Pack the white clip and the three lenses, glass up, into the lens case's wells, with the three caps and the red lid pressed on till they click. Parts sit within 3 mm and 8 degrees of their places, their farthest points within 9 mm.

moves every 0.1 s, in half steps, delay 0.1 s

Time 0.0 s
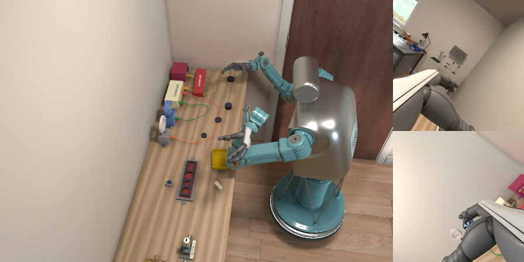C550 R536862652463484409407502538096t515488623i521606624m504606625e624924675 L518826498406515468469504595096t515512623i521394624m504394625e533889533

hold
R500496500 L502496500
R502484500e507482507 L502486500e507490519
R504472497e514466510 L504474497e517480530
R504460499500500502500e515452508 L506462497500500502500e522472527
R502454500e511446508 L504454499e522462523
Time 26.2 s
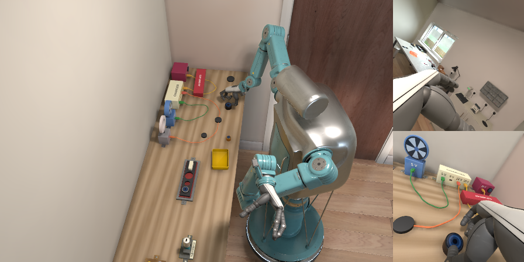C550 R529915647478595478423497564029t516516607i516578607m506543574e584806657 L539783390439515422422504562096t515512623i521394624m504394625e541849454

hold
hold
R500500500
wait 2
R499512502
R499524502
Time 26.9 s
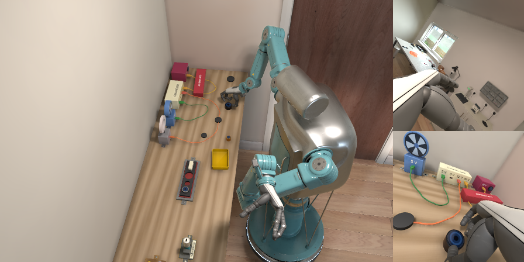C550 R530916647478595478423497564029t516516607i516578607m506543574e584807658 L539783390439515422422504562096t515512623i521394624m504394625e541849454

R500524500
R500518500t500502500i500497500
R500512500t501505500i500495500
R500506500
Rt501504500i501495500
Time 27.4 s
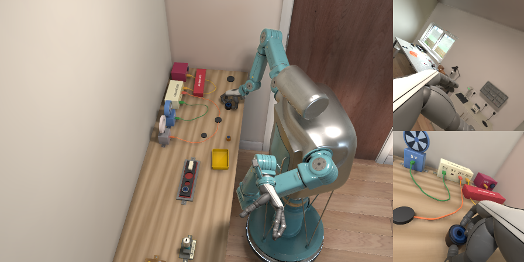C550 R530921647478595478423497564025t516519607i516574607m506543574e581811658 L539783390439515422422504562096t515512623i521394624m504394625e541849454

Rt500498500i500499500
Rt500501499i501497499m500500499
Rt500505498i501494498m500500497
Rt500509498i501492498
Rm500500497
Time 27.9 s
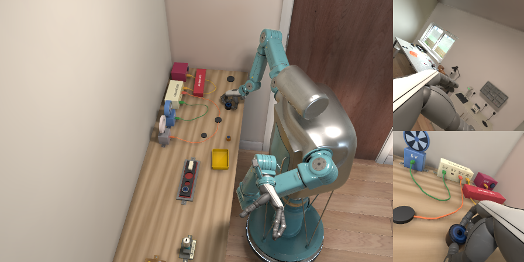C550 R530921647478595478423497564022t516520606i517572607m506543572e582811658 L539783390439515422422504562096t515512623i521394624m504394625e541849454

Rt501509498i501492498m500500497
R503500499t501510498i501491498m500500497
Rm500500497
Ri501491497m500500497
hold
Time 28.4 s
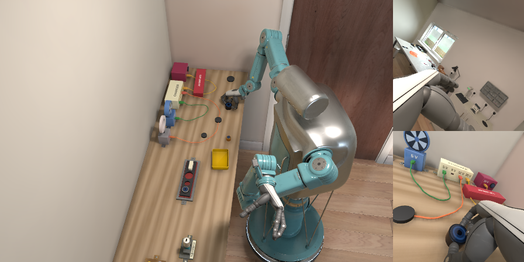C550 R530921647478595478423497564022t516521607i517571608m506543567e582810658 L539783390439515422422504562096t515512623i521394624m504394625e541849454

Rm500500497
R500490500
R498472499
R493448492m500501498
R482430481e536450492
R469426466500498500500
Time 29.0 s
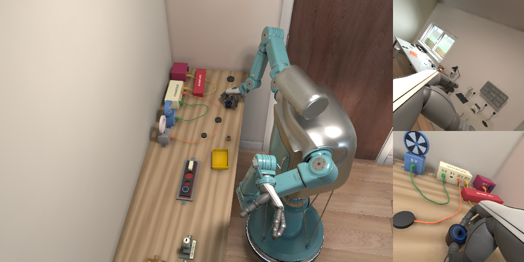C550 R529913646479595478423497564022t516521607i517571608m506544564e586803657 L539783390439515422421504562096t515512623i521394624m504394625e541849454

R453432448
R440446435
R432462427498498499500
R432474423498496499500
R432482423
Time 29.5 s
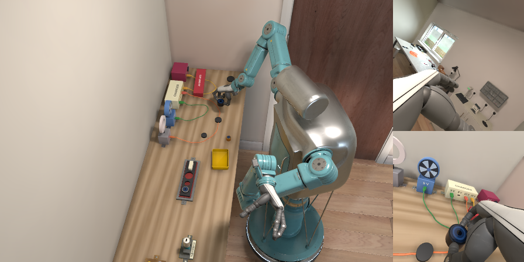C550 R514898630479595478422498562022t516521607i517571608m506544563e581801656 L539783390439515422421504562096t515512623i521394624m504394625e541849454

R430490422499498502500
R428494421
R428498421499498502500
R431498420
R434500417500498500500
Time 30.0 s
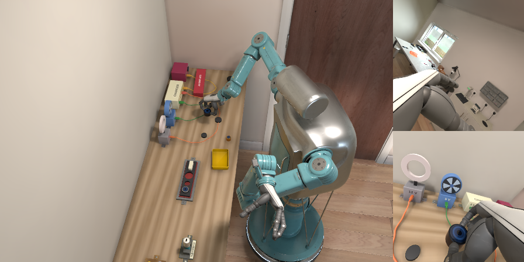C550 R495896609480595476420498561022t516521607i517571608m506544563e567825655 L539783390439515422422504562096t515512623i521394624m504394625e541849454

R436500414
R440500411499498502500
R446500407499498502500
R451500405
R459500402500498500500
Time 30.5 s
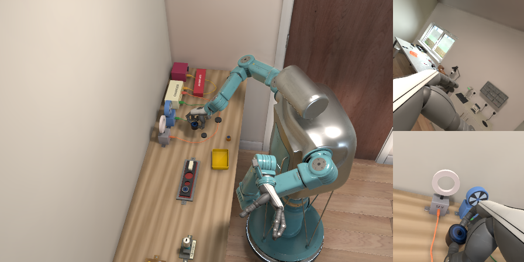C550 R479896585480595476420498559022t516521607i517571608m506544563e549850640 L539783390439515422421504562096t515512623i521394624m504394625e541849454

R467500399
R475500396499498502500
R485500394499498502500
R495500395500496500500
R504504396e462520414
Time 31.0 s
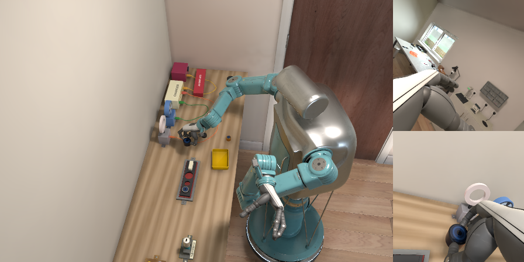C550 R472896554481595475418498557022t516521607i517571608m506544563e535861616 L539783390439515422421504562096t515512623i521394624m504394625e541849454

R508512396e469518413
R508526400499498502500e482520415
R507546408e493524420
R506558430500498500500
R505562456
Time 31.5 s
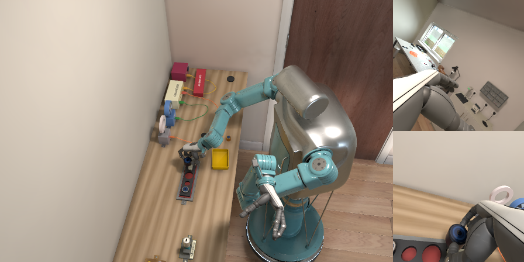C550 R474904531481595475417498556022t516521607i517571608m506544563e531867595 L539783390439515422421504562096t515512623i521394624m504394625e541849454

R503550479
R501534494
R501518498
hold
hold
